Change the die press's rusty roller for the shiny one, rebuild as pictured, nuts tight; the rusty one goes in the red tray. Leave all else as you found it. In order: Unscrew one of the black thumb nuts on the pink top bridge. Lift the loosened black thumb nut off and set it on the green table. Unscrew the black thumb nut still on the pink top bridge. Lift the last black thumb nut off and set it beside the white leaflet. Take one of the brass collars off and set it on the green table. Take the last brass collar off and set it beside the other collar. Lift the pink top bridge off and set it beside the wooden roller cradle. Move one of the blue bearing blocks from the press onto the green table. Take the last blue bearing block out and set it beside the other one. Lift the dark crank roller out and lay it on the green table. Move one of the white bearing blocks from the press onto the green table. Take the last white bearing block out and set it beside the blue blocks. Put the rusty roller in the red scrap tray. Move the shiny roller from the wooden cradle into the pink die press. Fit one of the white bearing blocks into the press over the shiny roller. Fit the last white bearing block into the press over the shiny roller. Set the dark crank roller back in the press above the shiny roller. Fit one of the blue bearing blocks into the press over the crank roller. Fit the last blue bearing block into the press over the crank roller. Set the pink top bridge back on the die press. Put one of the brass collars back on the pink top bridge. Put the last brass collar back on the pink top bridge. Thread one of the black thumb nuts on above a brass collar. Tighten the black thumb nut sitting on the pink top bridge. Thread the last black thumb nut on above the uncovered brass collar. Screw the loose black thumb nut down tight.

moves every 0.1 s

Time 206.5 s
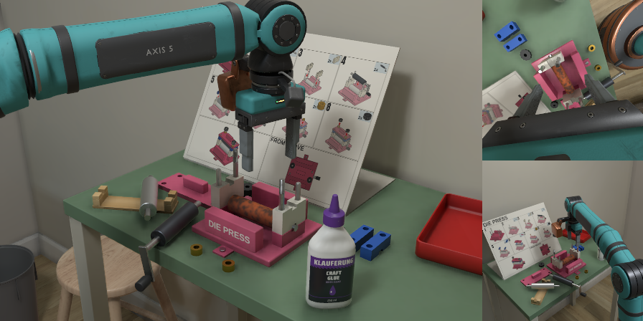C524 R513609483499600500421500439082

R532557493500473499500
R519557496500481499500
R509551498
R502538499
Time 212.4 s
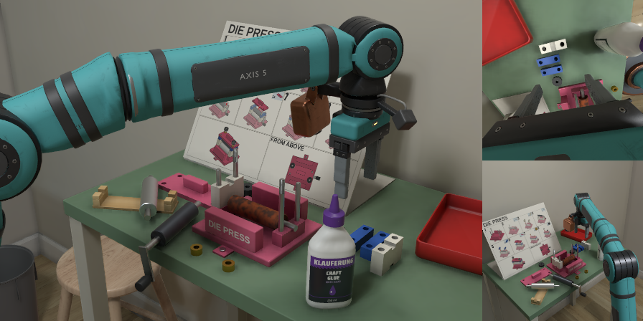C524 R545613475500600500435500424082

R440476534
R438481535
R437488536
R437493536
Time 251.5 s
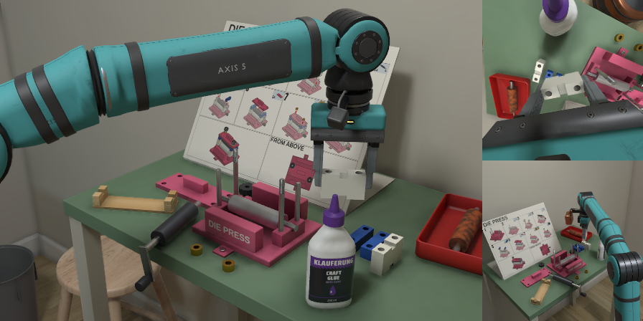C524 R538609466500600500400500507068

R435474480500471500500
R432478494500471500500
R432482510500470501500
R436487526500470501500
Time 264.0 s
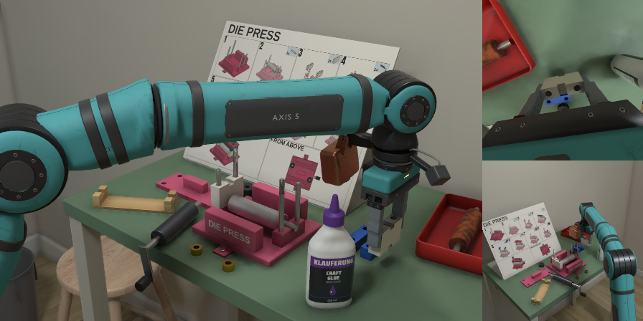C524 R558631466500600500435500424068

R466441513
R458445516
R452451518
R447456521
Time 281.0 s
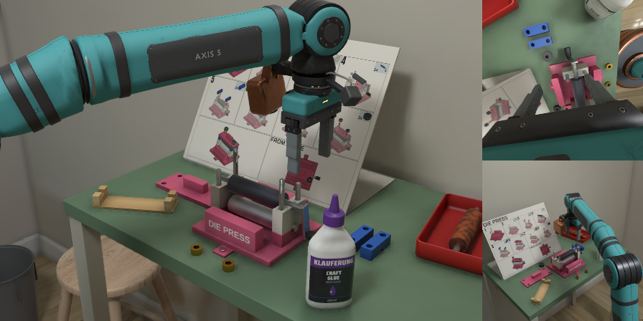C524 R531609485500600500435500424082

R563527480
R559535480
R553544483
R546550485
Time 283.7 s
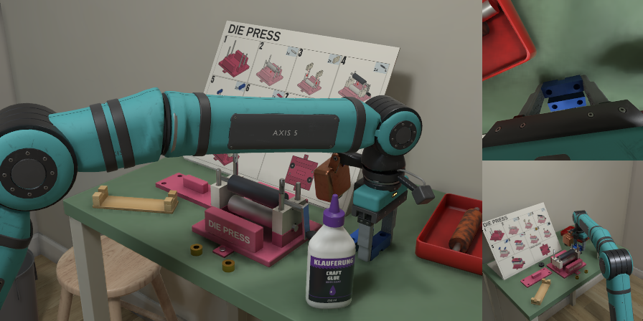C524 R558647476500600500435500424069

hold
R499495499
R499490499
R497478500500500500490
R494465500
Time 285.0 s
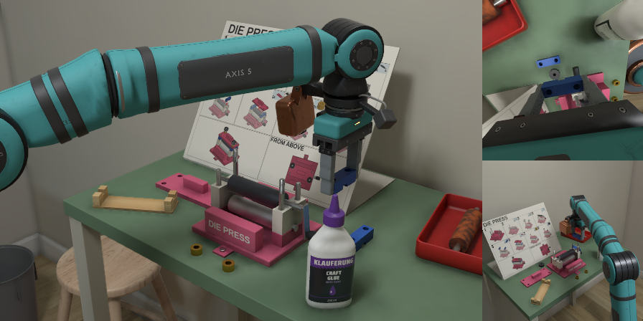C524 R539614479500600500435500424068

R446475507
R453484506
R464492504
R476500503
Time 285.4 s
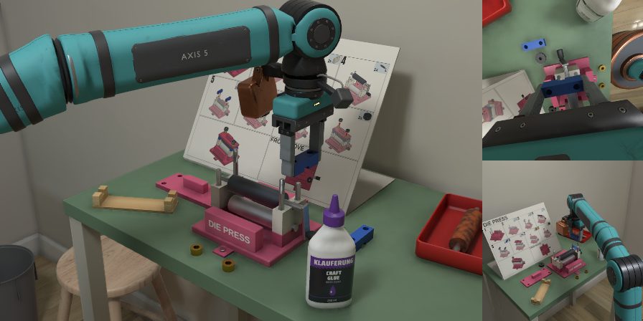C524 R523608481500600500435500424068

R486503501
hold
hold
hold
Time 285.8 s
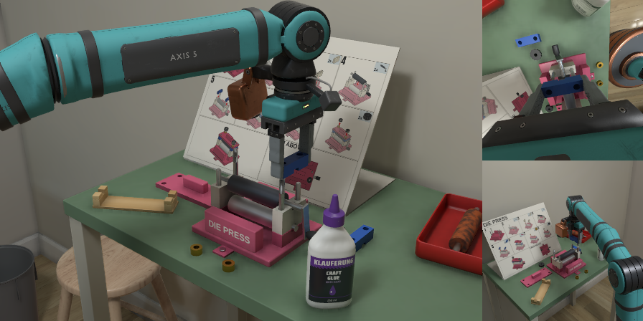C524 R520609482500600500435500424068

hold
R498499500
R498500500
R498502500
R499504500
R499506499
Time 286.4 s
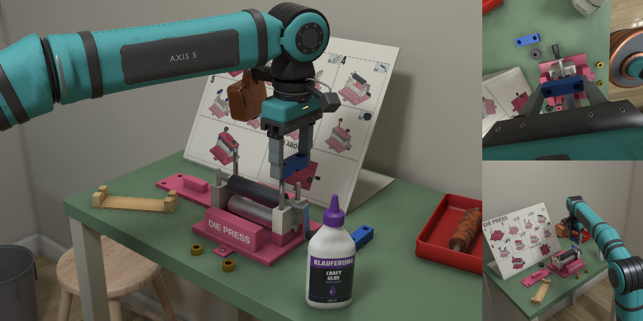C524 R520610482500600500435500424068

R499506499
R499506499
R499505500
R498506500
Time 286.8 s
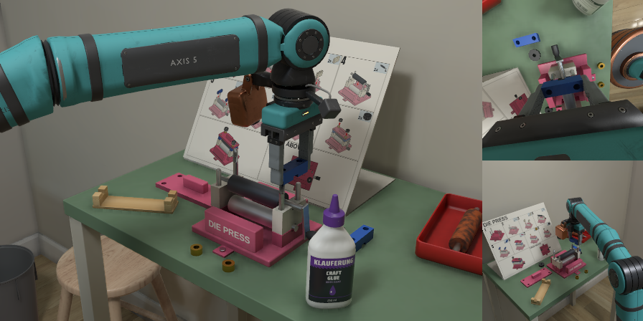C524 R520613482500600500435500424068

R498506500
R498506499
R499506499
R499506499
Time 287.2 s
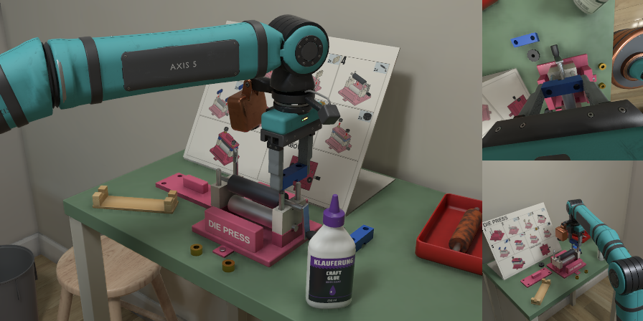C524 R520615482500600500435499424068

R499506500
R499506500
R498506500
R498506499
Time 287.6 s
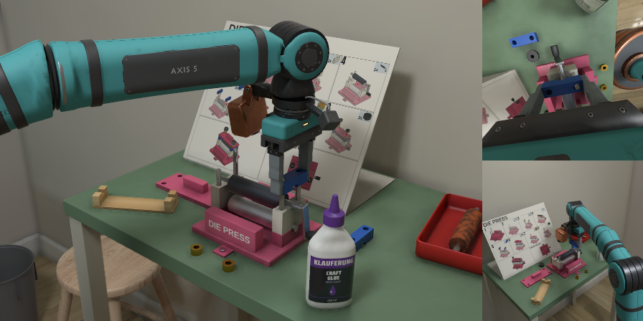C524 R520617482500600500435500424068

R498506499
R499506499
R499506500
R499506500
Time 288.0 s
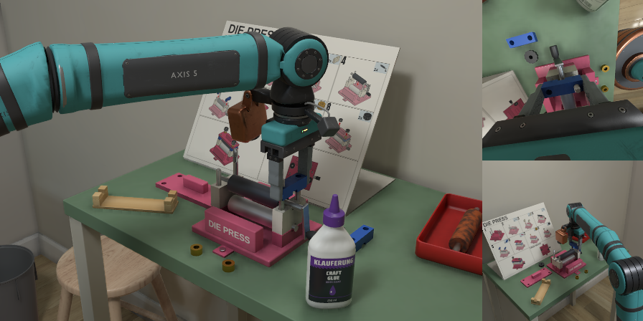C524 R520620482500600500435499424068

R499506500
R498506500
R498506499
R498506499
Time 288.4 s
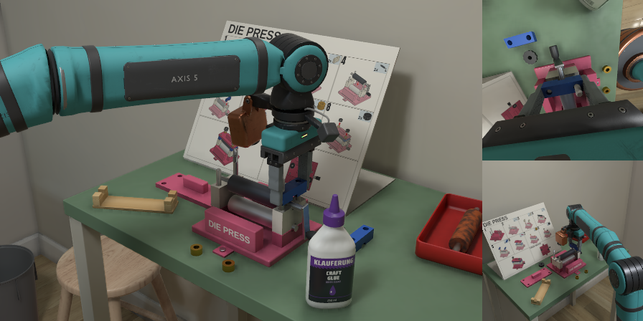C524 R520622482500600500435500424068

R499506499
R499506500
R499506500
R499504500
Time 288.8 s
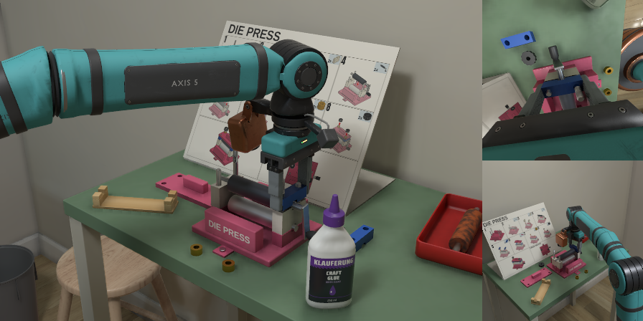C524 R520625482500600500435500424068

hold
hold
hold
hold
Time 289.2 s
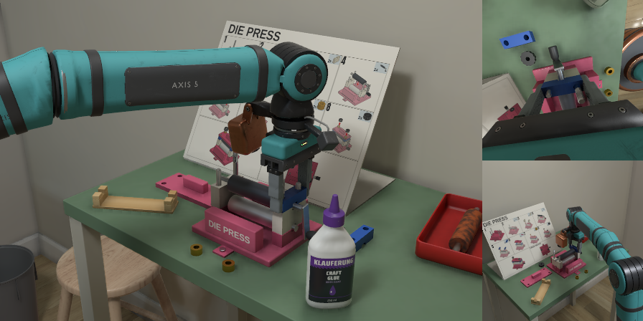C524 R520626482500600500435500424068

R498499499500500500514
hold
hold
hold
hold
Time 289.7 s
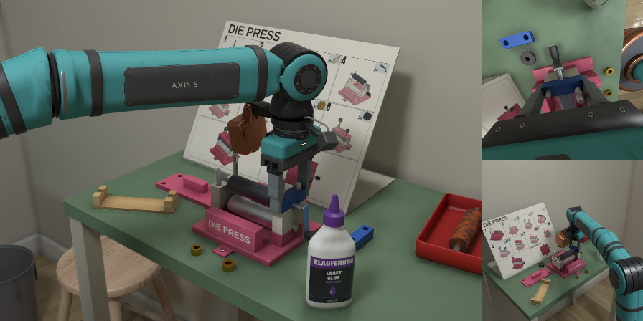C524 R520626482500600500435500424068

hold
hold
hold
R499495500
R499488500
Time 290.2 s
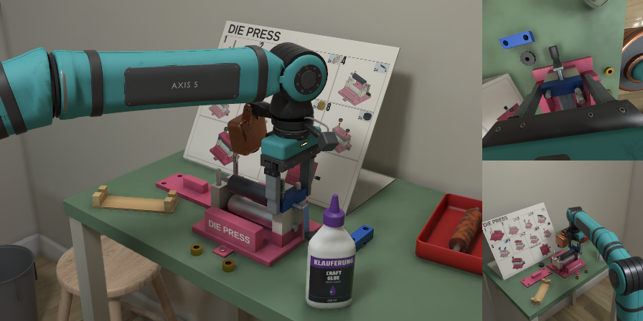C524 R520626482499600500435499424082

R500475500
R501459500
R507449500
R516450499
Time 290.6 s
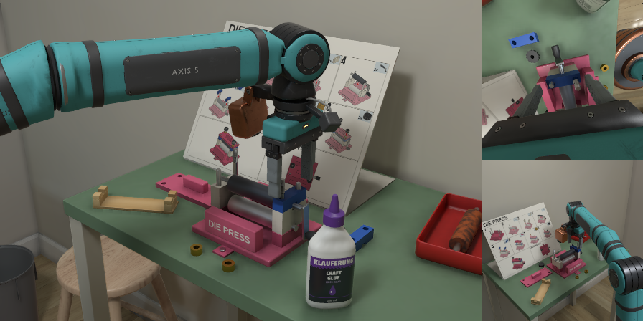C524 R521616482500600500435500424082

R529465499
R541489499
R548513499
R551534500
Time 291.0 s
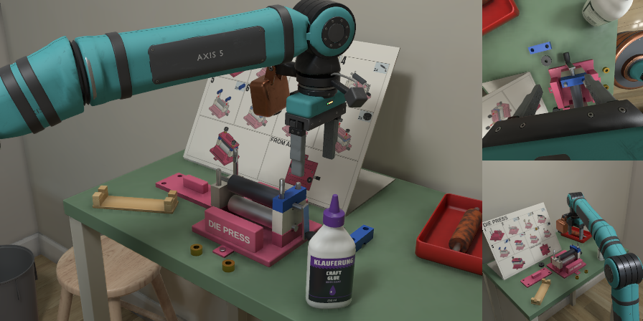C524 R532609482499600500435499424082

R548547500
R543555500500500499500
R536556499
R527553499
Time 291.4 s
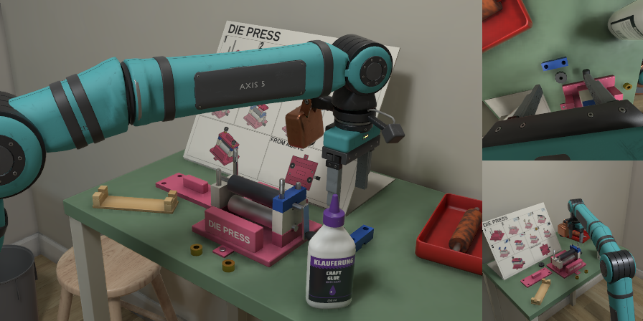C524 R547625482499600500435499424082

R518544499
R509532499
R503519499
R500509500
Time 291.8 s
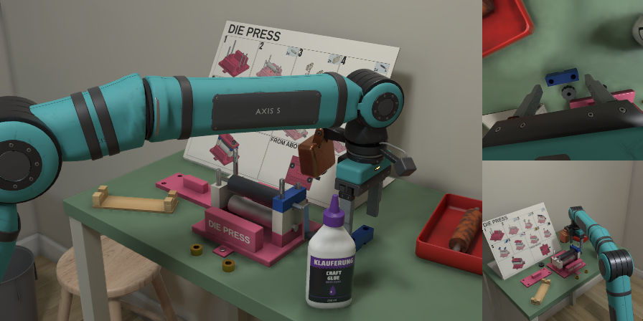C524 R552638482500600500435500424082

hold
R499500500
hold
hold
R499501499
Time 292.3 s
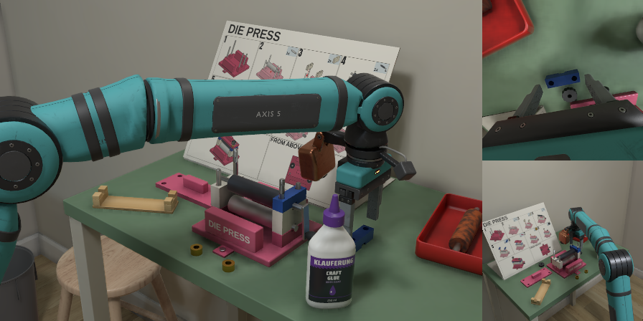C524 R552639482500600500435500424082

R499505499
R499510499
R499515499
R499517500
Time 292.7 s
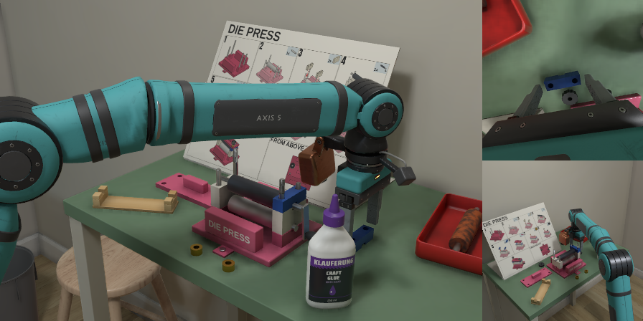C524 R552642482500600500435500424082

R499516500
R499511500
hold
hold
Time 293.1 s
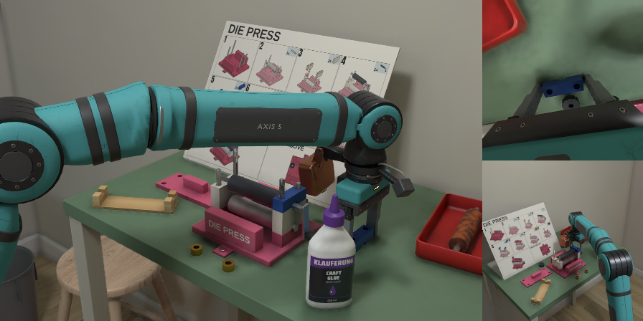C524 R552646482500600500435500424082

hold
hold
R498498499500500500478
hold
hold
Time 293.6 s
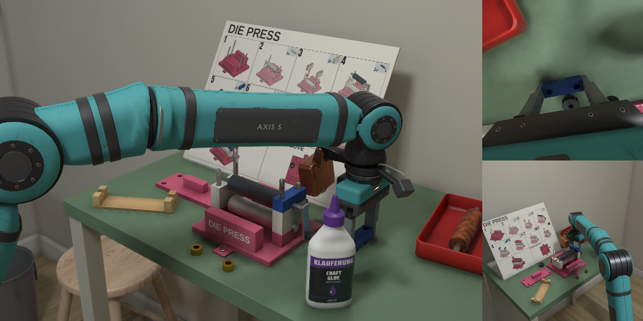C524 R552646482500600500435500424069

hold
R499495500
R499489500
R498477501
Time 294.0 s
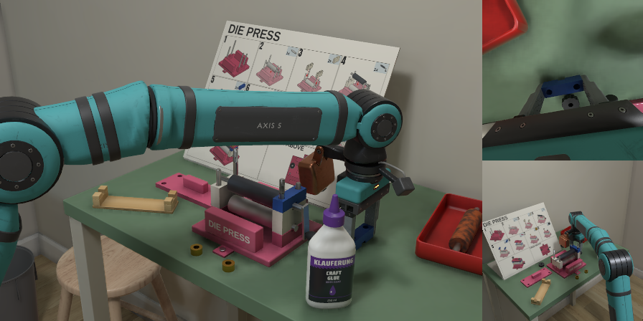C524 R552645482500600500435500424068

R495462501
R489449503
R482441506
R473439510
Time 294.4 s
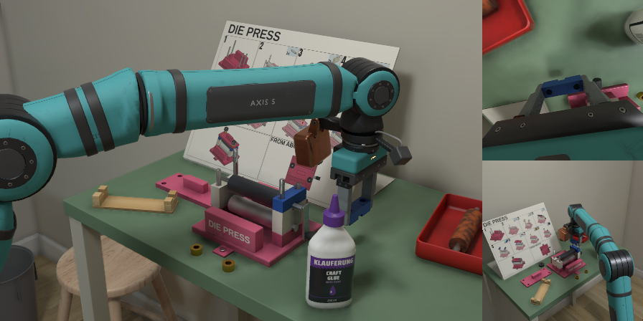C524 R549630483500600500435500424068

R464442514
R456448517
R449456519
R444464522
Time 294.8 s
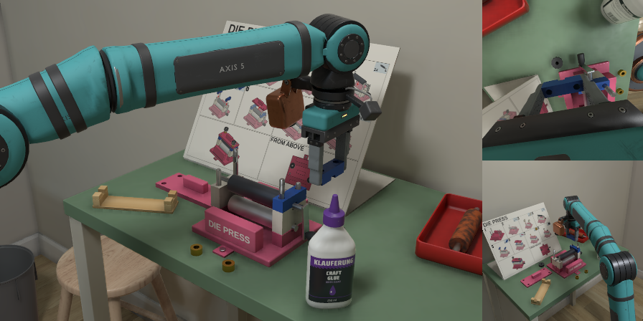C524 R535614489500600500435500424068

R440471523
R437478525
R436483525
R435489525
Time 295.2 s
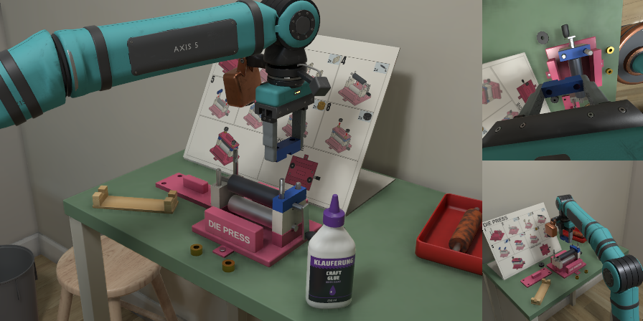C524 R516607496500600499435500424068

R435494525
R440498523
R449502519
R462504514
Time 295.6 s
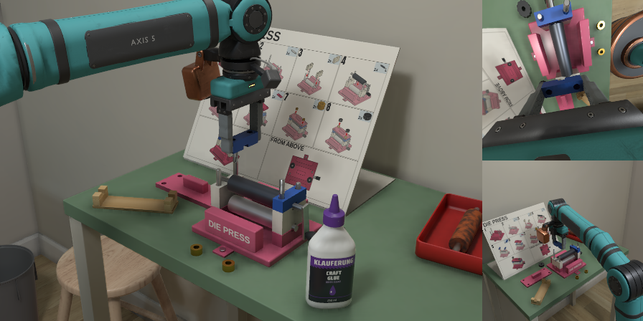C524 R498607503500600499435500424068

R474505510
R484505506
R491502503
hold
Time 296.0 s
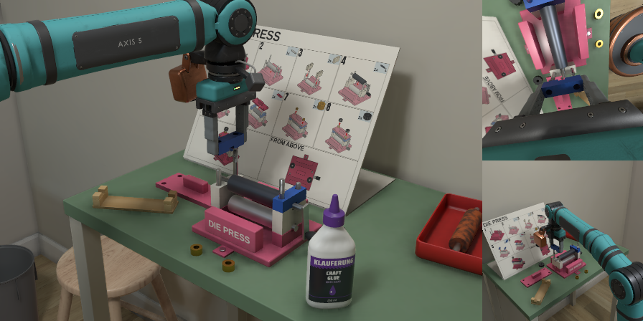C524 R493609505500600500435500424068

hold
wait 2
R499500499
R499502499
R499504499
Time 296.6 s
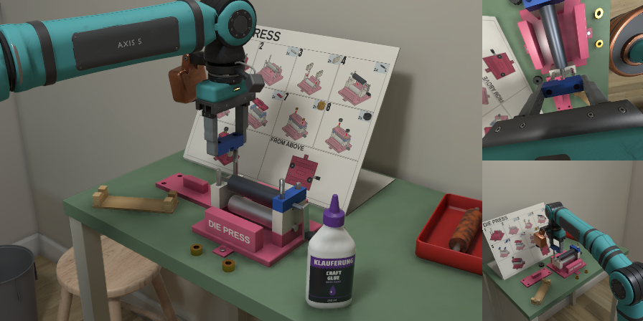C524 R493610505500600500435500424068

R498505500
R498505500
R498506500
R499506499
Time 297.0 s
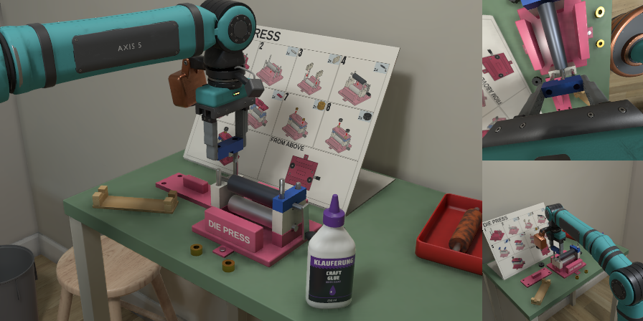C524 R492612505500600500435500424068

R499506499
R499506499
R499506500
R499506500
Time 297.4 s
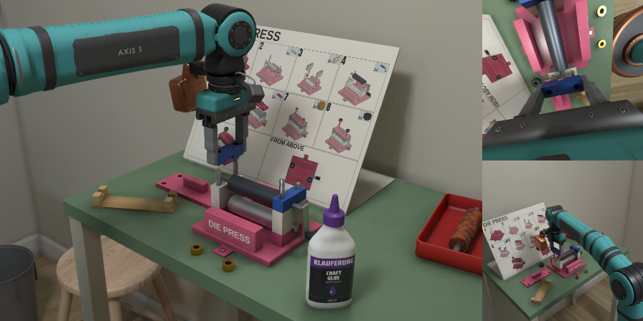C524 R493614505500600500435500424068

R499506500
R498506499
R498506499
R498506499
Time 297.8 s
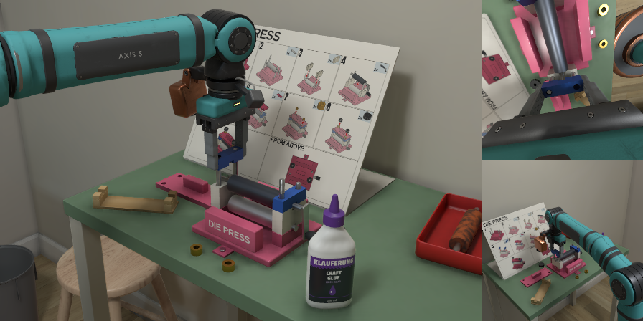C524 R492617505500600500435500424068

R499506500
R499507500
R499506500
R499506499
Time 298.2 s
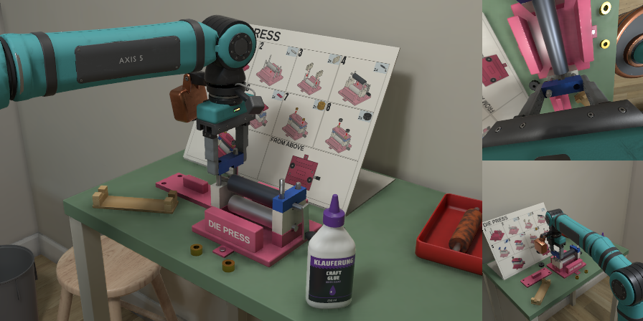C524 R493619505500600500435500424068

R498506499
R498506499
R498506500
R499506500
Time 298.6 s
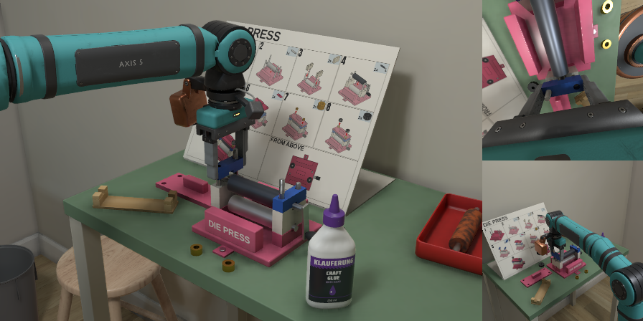C524 R492621505500600500435500424068

R499506500
R499506499
R499506499
R499506499
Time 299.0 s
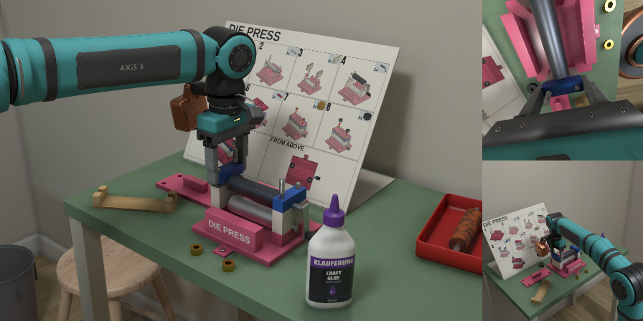C524 R493624505500600500435500424068

R499506500
hold
R498502500
hold
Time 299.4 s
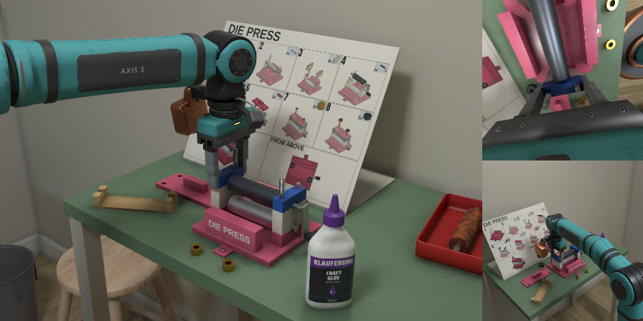C524 R493625505500600500435500424068

hold
hold
hold
hold
R499499499500500500513
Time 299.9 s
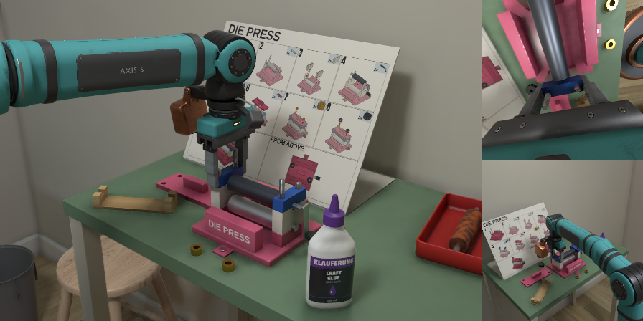C524 R492625505500600500435500424068

hold
hold
hold
hold
R499493500
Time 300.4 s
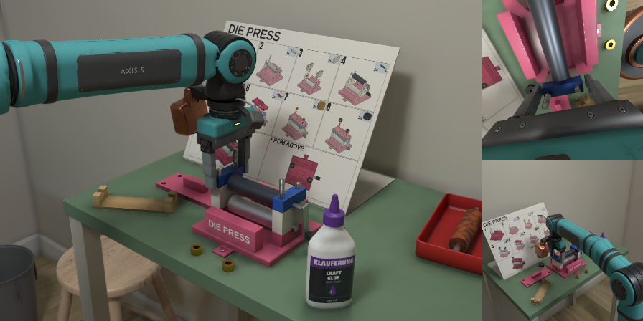C524 R493626505500600500435499424081

R498486500
R497478502
R494474506
R488481517
